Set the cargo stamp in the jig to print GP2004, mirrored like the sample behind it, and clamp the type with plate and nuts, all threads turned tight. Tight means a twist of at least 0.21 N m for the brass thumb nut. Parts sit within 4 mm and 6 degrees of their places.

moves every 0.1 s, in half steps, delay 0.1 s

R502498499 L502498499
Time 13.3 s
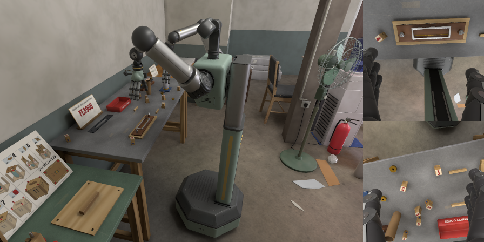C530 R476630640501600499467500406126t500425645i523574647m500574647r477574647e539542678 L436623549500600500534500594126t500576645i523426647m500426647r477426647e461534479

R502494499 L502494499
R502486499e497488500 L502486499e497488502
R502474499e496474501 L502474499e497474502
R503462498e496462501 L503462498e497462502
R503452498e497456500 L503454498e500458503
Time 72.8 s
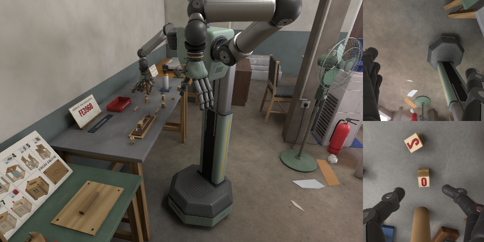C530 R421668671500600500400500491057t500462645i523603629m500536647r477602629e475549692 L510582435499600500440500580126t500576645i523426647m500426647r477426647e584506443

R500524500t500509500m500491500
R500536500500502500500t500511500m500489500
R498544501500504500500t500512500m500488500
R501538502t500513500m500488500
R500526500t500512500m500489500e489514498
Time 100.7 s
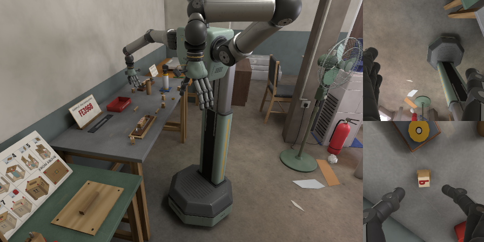C530 R385667712500600500568500426056t500462645i523603629m500536647r477602630e442559678 L511581435499600500440500580126t500576645i523426647m500426647r477426647e585506443

hold
hold
R503498498
hold
hold
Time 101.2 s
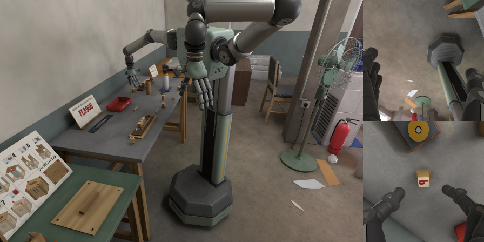C530 R385668711500600500568500426056t500462645i523603629m500536647r477602630e442559679 L510581435499600500440500580126t500576645i523426647m500426647r477426647e584506443

R503510498t500501500m500499500
R500524497501502502500t500504500m500496500
R499536498t500508500m500492500
R499544498500502500500t500511500m500489500
R502538499t500512500m500488500
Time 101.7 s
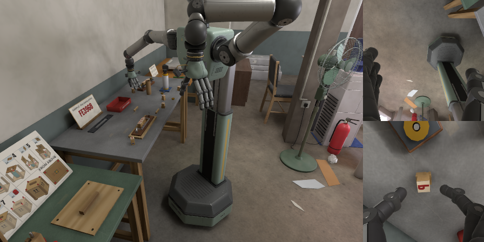C530 R384674711500600501567500425048t500466645i523603629m500531647r477602630e440559677 L511581435499600500440500580126t500576645i523426647m500426647r477426647e584506443

R504524499t500512500m500488500
R504510499t500513500m500488500
Rt500505499i500499501m500493498
Rt500515495i500495504m500479491r500498501
Rt500505498i500499501m500493497r500501499
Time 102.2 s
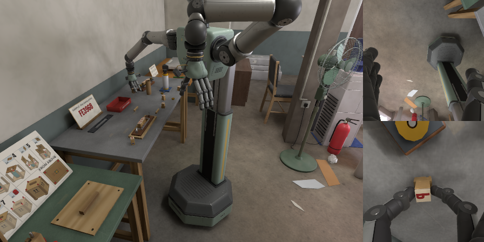C530 R384679711500600500566500425020t500480645i523602629m500517646r477602630e436561674 L511581435499600500440500580126t500576645i523426647m500426647r477426647e585506443

Rt500512496i500496503m500483494r500499501
Rt500520491i500494505m500471486r500498501
Rt500526487m500463478r500495504
Rt500525488i500494505m500464480r500493505
Rt500524489i500493505m500466481r500494505
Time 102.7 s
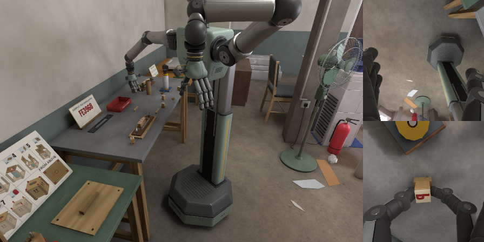C530 R384679711500600500566500425016t500482644i523595635m500515646r477596635e436561674 L510581435499600500440500580126t500576645i523426647m500426647r477426647e584506443

R504496499t500523490i500493504r500493505
Rt500522490i500493504m500467482r500493504
R503496500i500493504r500496503
Ri500493504m500468483r500496502
Rt500521491i500493504r500496502
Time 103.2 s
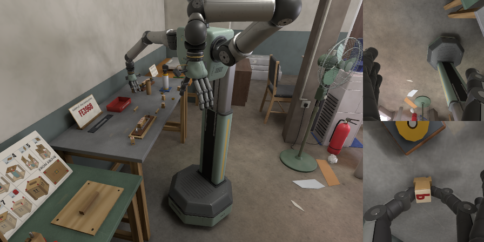C530 R384679711500600500566500425016t500482644i523586641m500515646r477588641e437561674 L510581435499600500440500580126t500576645i523426647m500426647r477426647e584506443

R504488499r500498501
R503472498i500497501r500497501
R508450487i500498501r500497502
R515428469497496500500
R526424444496492498500i500498501m500469484r500497502e564474540
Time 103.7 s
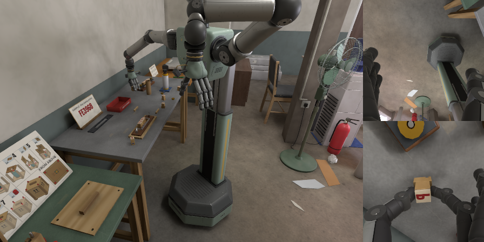C530 R385672709500600500567500425016t500482644i523579645m500515646r477583643e441559678 L510581435499600500440500580126t500576645i523426647m500426647r477426647e585506443

R537440414498488497500r500499500
R540460392498486497500
R542480384498486497500
R542494381498486497500t500520491r500498500e528500512
R542500381496486498500r500497501e519502509
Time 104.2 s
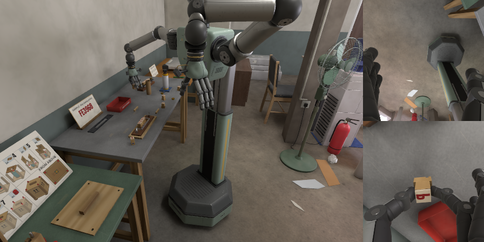C530 R395660683502600499575498434016t500482644i523578645m500515646r477581644e457554687 L511581435499600500440500580126t500576645i523426647m500426647r477426647e584506443

R543500382495486496500m500470484e507506503
R545500381495486496500
R545498381495486496500
R545498381496484495500
R543500382498484497500e463506482
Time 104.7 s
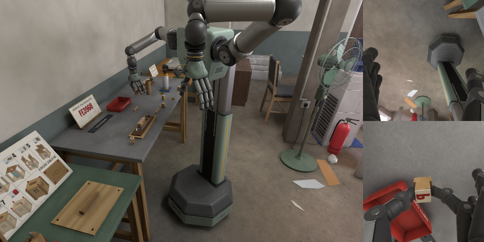C530 R406660651505600496583494445016t500482644i523578645m500515646r477578645e459554687 L511581435499600500440500580126t500576645i523426647m500426647r477426647e584506443

R542500381498486497500e455512478
R542498381496486495500
R543498382496486495500
R545498384498486497500
R543498382498484497500
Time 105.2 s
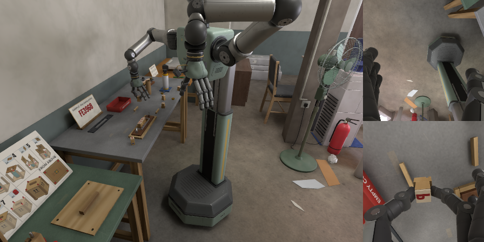C530 R418660618509599496590490457016t500482644i523578645m500515646r477578645e444556680 L511582435499600500440500580126t500576645i523426647m500426647r477426647e584506443

R544498380496484495500
R545500381496486495500
R543500385498486497500e415510403
R541502389498486497500e421506394
R538508399498488497500
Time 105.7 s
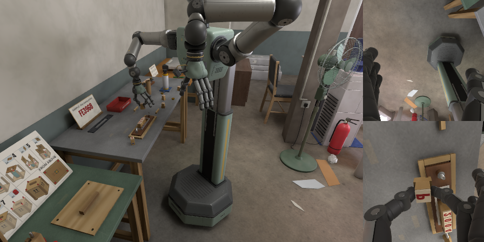C530 R429661586513599496594486470016t500482644i523578645m500515646r477578645e421560659 L510581435499600500440500580126t500576645i523426647m500426647r477426647e584506443

R535518411498490497500
R524526438498492497500
R512530469
R506524491
hold
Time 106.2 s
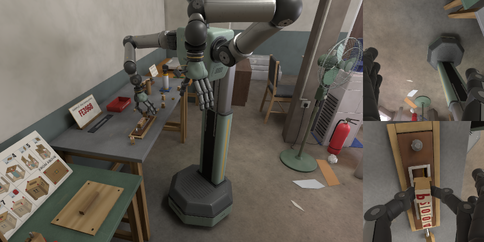C530 R435667568516599496596483477016t500482644i523578645m500515646r477578645e409564636 L511582435499600500440500580126t500576645i523426647m500426647r477426647e585506443

hold
hold
hold
hold
R501500502
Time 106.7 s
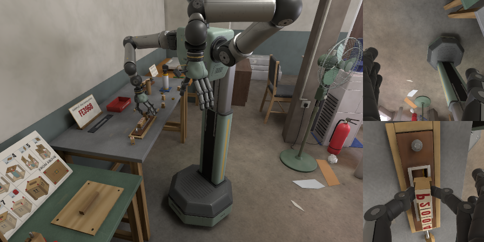C530 R435668568516599496596483477016t500482644i523578645m500515646r477578645e409565636 L511582435499600500440500580126t500576645i523426647m500426647r477426647e585506443

R500502503
hold
hold
hold
R499502491500498500500
R497508482
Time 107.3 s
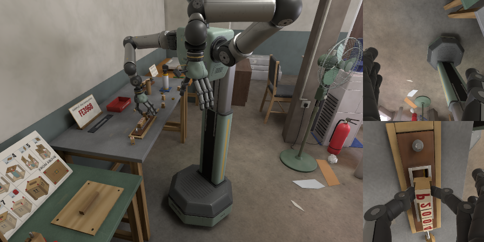C530 R435668568516599496596483477016t500482644i523578645m500515646r477578645e409565636 L511582435499600500440500580126t500576645i523426647m500426647r477426647e585506443

R498510484
R500510493
R500508500
R501506504
R501504504
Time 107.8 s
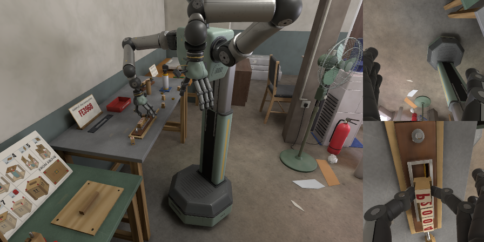C530 R434671565516599496596483478016t500482644i523578645m500515646r477578645e408566632 L511582435499600500440500580126t500576645i523426647m500426647r477426647e585506443

R500502503
R498500501500500503500
R498498501501500504500
R503500500503500510500
R504502499503500515500
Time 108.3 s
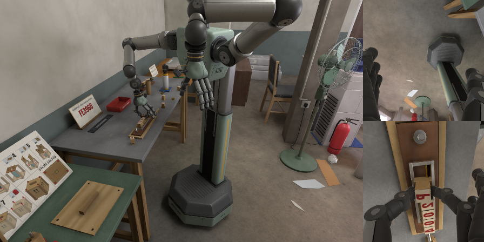C530 R434671566515599496596485478016t500482644i523578645m500515646r477578645e408567632 L511582435499600500440500580126t500576645i523426647m500426647r477426647e585506443

R506504498504500516500
R506506498503500515500
R506506498501500512500
R503506498500500507500
R502506499
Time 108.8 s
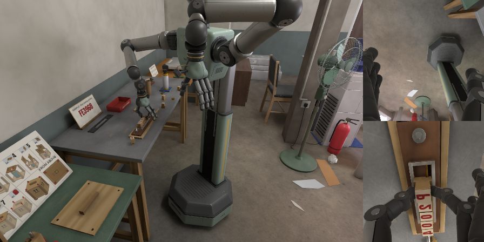C530 R435673565502600499597498478016t500482644i523578645m500515646r477578645e407569626 L511582435499600500440500580126t500576645i523426647m500426647r477426647e585506443

R503504500
R501502502
hold
hold
R501500502t500515494m500476489
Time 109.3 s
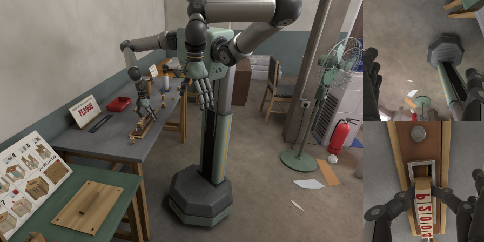C530 R435674564501600499597499478016t500482644i523578645m500515646r477578645e407569625 L511582435499600500440500580126t500576645i523426647m500426647r477426647e585506443

Rt500505498m500491497
Rt500499500m500500501
Rm500501500
Rt500499500
Rm500500499
Rt500497500m500502500
Rt500493500i500508496m500508500r500508496
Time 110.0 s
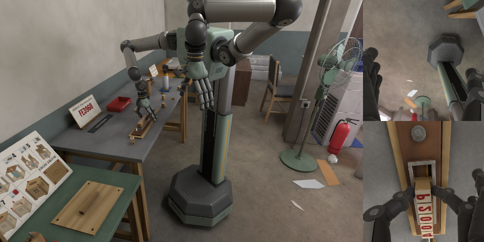C530 R435674564501600499597499478021t500480644i523578645m500518646r477578645e407569625 L511582435499600500440500580126t500576645i523426647m500426647r477426647e585506443

Rt500488500i500514492m500513500r500516491
Rt500487500i500517489m500513500r500517490
Rt500487500i500516490m500512500r500515490
Ri500513491m500508500r500511492
Rr500507494
